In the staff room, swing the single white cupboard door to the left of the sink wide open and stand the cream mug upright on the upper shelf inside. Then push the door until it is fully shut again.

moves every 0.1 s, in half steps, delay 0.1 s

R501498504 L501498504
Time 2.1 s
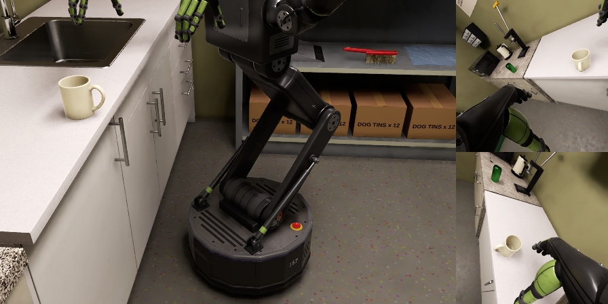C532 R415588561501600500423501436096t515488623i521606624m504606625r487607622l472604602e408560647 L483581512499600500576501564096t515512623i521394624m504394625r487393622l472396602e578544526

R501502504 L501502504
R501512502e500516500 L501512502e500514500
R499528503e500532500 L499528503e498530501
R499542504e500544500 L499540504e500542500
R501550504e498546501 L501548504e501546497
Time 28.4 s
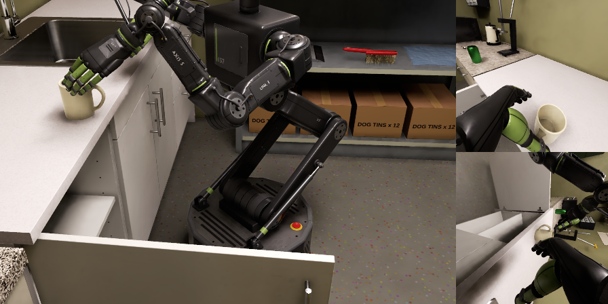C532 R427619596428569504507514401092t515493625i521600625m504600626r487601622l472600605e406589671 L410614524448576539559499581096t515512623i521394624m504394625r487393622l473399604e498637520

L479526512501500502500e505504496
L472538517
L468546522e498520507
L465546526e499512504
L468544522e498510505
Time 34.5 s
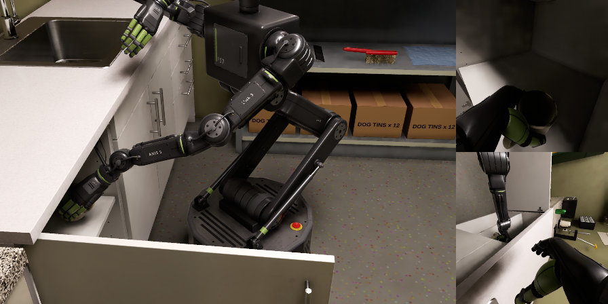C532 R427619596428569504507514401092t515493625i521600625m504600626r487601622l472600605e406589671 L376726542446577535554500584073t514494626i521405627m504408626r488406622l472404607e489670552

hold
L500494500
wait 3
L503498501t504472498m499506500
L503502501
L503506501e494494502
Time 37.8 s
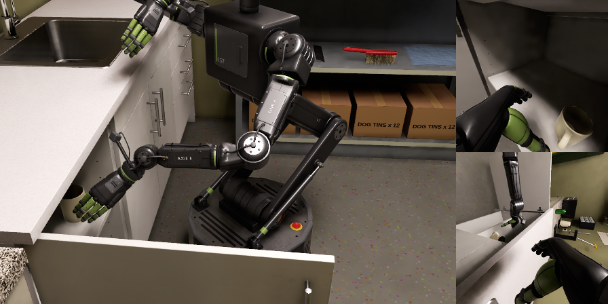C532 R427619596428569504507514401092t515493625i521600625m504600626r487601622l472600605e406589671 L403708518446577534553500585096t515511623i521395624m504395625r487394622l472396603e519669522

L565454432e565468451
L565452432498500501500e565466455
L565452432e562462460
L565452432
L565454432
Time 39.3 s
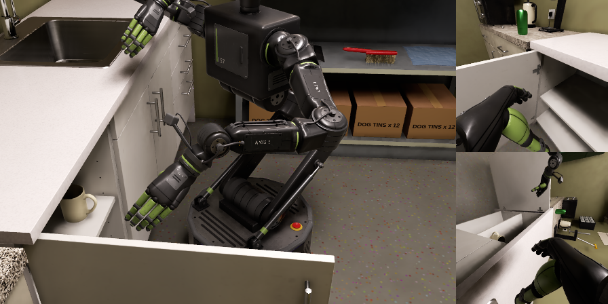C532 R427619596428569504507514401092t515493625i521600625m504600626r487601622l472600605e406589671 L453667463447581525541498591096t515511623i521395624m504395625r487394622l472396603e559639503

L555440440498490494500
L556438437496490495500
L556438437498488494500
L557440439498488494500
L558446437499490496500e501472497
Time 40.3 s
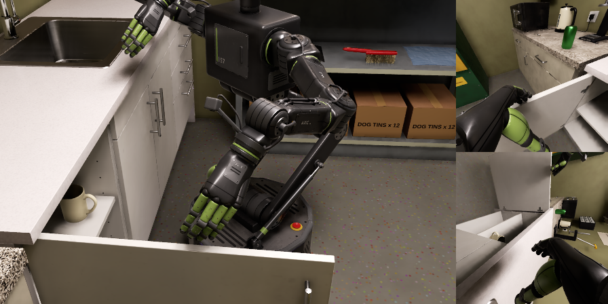C532 R427619596428569504507514401092t515493625i521600625m504600626r487601622l472600605e406589671 L486645426450585514521496598096t515511623i521395624m504395625r487394622l472396603e559627501

L538498463499492498500
L523498477
L509496490500498500500
L504496499
hold
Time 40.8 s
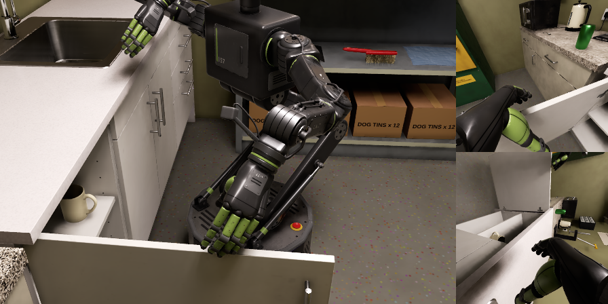C532 R427619596428569504507514401092t515493625i521600625m504600626r487601622l472600605e406589671 L492645420450586512517496598096t515511623i521395624m504395625r487394622l472396603e557626501

hold
hold
hold
L499498504
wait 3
L499504498
L498512494
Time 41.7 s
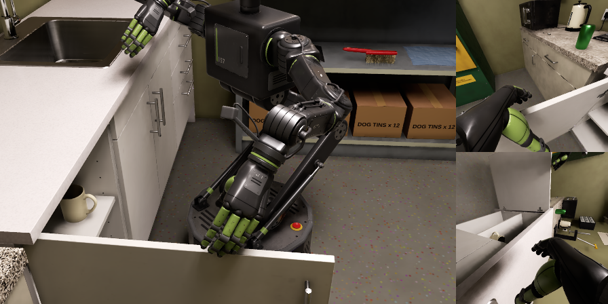C532 R427619596428569504507514401092t515493625i521600625m504600626r487601622l472600605e406589671 L492645420450586512517496598096t515511623i521395624m504395625r487394622l472396603e557626501

L498528490
L498542488502498499500
L501548496504498499500
L503544508506500500500
L505532526509502501500
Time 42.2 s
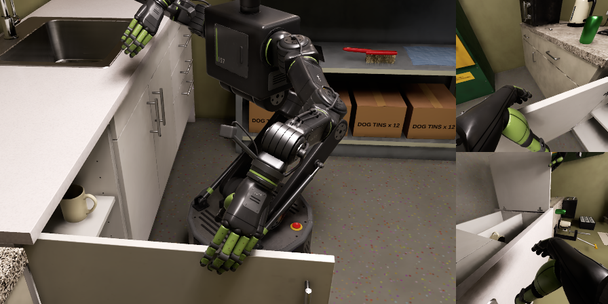C532 R427619596428569504507514401092t515493625i521600625m504600626r487601622l472600605e406589671 L492656417450586514516493598096t515511623i521395624m504395625r487394622l472396603e555630501

L507518544511502500500
L509510565517504500500
L508500574522504501500l499502501
L506490581523504500500
L502488589523506500500
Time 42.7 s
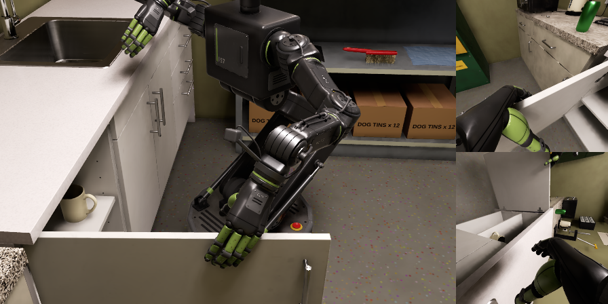C532 R427619596428569504507514401092t515493625i521600625m504600626r487601622l472600605e406589671 L493659432450582527519480596096t515511623i521395624m504395625r488394622l472397603e567632503

L495488593525508499500e540488511
L490490597527510499500
L485490599525510499500
L480492597523510498500i500504501
L472494593521510499500i500503501
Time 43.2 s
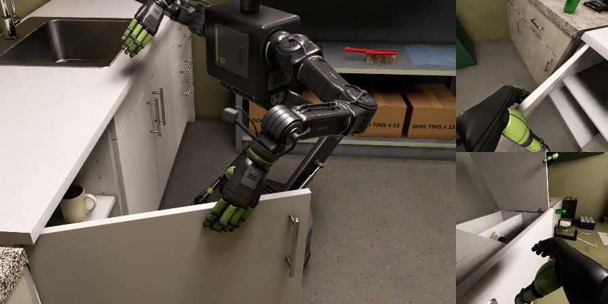C532 R427619596428569504507514401092t515493625i521600625m504600626r487601622l472600605e406589671 L491657458453574548525459588096t515511623i521394624m504394625r488394622l472397603e576630506

L467496591520508501500i500500501
L462498588518508504500i500499500
L457496586517508505500
L451498583515508505500
L446500581513506506500
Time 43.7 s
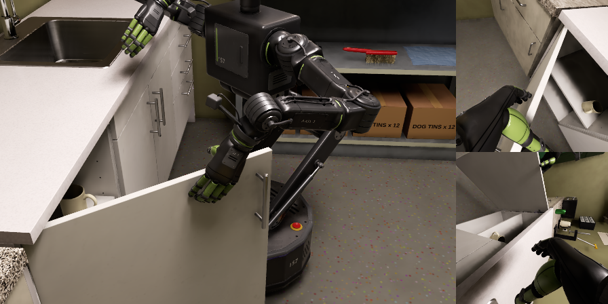C532 R427619596428569504507514401092t515493625i521600625m504600626r487601622l472600605e406589671 L481656482456564563532446578096t515511623i521394624m504395625r488394622l472397603e576631506

L444500575512506509500
L445500571510506509500
L442500563509504512500e476510494
L440502558509502512500
L441500553509502512500
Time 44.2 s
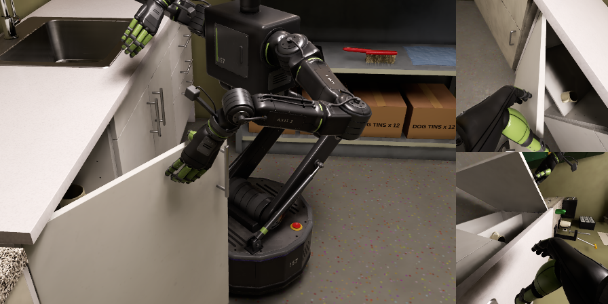C532 R427619596428569504507514401092t515493625i521600625m504600626r487601622l472600605e406589671 L465656501454553571541442570096t515511623i521395625m504395625r488394622l472397603e569635504

L442502551506504511500
L442502544506502511500
L442504540506502511500
L445502535504502511500
L446502532504500511500
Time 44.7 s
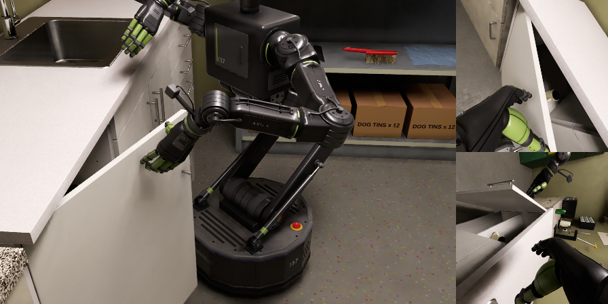C532 R427619596428569504507514401092t515493625i521600625m504600626r487601622l472600605e406589671 L449657513451544575549442566096t515511623i521395625m504395625r488394622l472397603e558641503

L446502528504500511500
L449502525506500511500
L452502521505500509500
L454502519503500509500
L457500516503502509500
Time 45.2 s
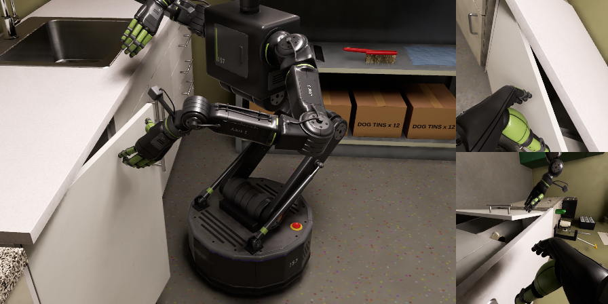C532 R427619596428569504507514401092t515493625i521600625m504600626r487601622l472600605e406589671 L434658520447536577554444563096t515511623i521395625m504395625r488394622l472397603e547646504

L459500515503502508500
L462500512503500508500
L465500508503500508500
L469502507502500506500
L469500507502500506500e474504505
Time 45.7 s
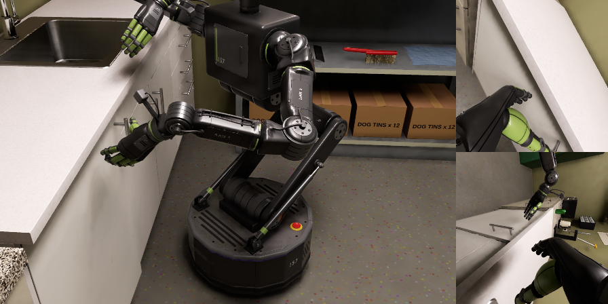C532 R427619596428569504507514401092t515493625i521600625m504600626r487601622l472600605e406589671 L423659523446530579559446560096t515511623i521395625m504395625r488394622l472397603e538650506

L470500506502500506500e476502504
L477498506501500504500
L483498506503502503500
L490498502
L493500505
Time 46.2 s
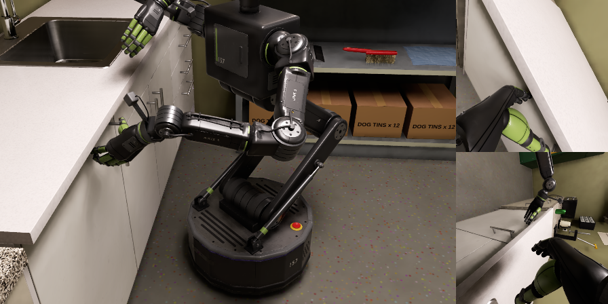C532 R427619596428569504507514401092t515493625i521600625m504600626r487601622l472600605e406589671 L417659524445526580561447559096t515511623i519398625m504395625r488394622l472397603e534650507

Li503496499
hold
Li503494498
L496498508i504494498
L503498508i504493498
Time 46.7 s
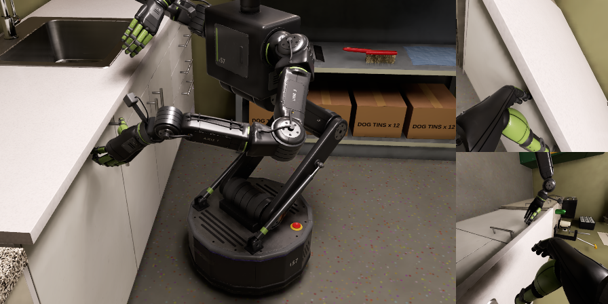C532 R427619596428569504507514401092t515493625i521600625m504600626r487601622l472600605e406589671 L417659524445526579561447559096t515511623i519398625m504395625r488394622l472397603e533650507

L512500504i505493498
L530498502i504494498
L548498498
L564498496i498501500
L571498496498500501500i497503501
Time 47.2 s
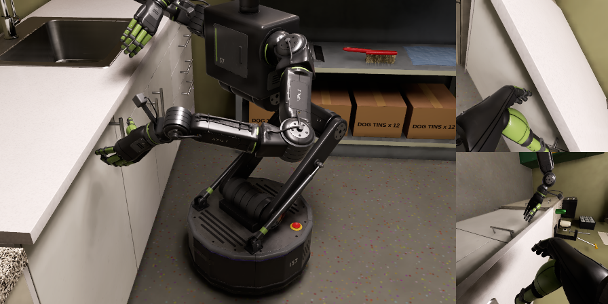C532 R427619596428569504507514401092t515493625i521600625m504600626r487601622l472600605e406589671 L426659523446526580561447559096t515511623i523392623m504395625r488394622l472397603e543651506

L566496495i498503501
L556498497
L540500498
L525498499
L511498500
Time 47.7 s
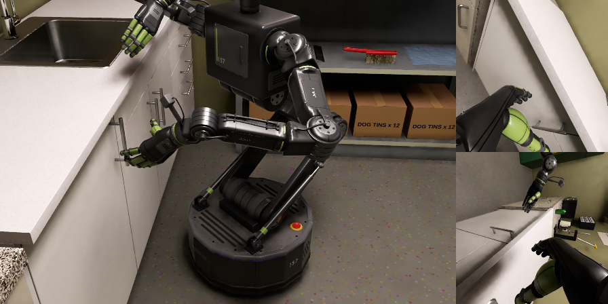C532 R427619596428569504507514401092t515493625i521600625m504600626r487601622l472600605e406589671 L440659522445526580561448559096t515511623i521395624m504395625r488394622l472397603e556649505

hold
hold
hold
hold
hold
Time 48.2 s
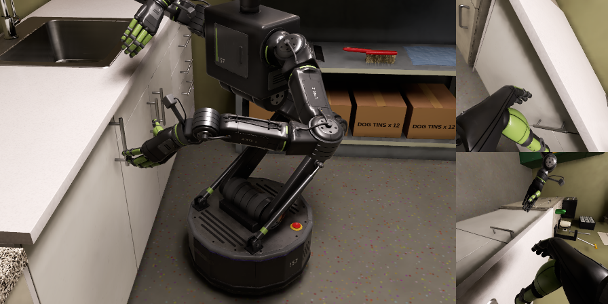C532 R427619596428569504507514401092t515493625i521600625m504600626r487601622l472600605e406589671 L440659522446526580561448559096t515511623i521395624m504395625r488394622l472397603e557649505

hold
hold
hold
hold
hold
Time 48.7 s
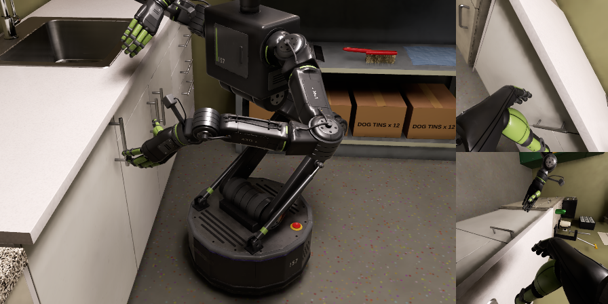C532 R427619596428569504507514401092t515493625i521600625m504600626r487601622l472600605e406589671 L440659522446526580561448559096t515511623i521395624m504395625r488394622l472397603e557649505

done
